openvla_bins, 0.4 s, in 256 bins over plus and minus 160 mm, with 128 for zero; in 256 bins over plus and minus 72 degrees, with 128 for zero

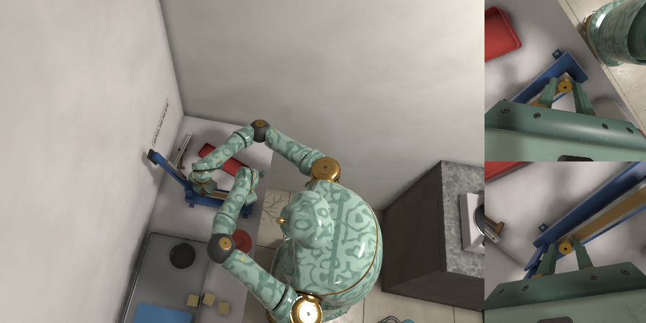R -164 120 1508, -9 43 90, 81 56 -19, 33. L 10 154 1496, -2 45 90, 44 81 -39, 33. Base. Camera 1494, 2 -44 -90

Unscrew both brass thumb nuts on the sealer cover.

129 128 128 124 147 168 1 128 128 128 127 148 168 1 128 128 128
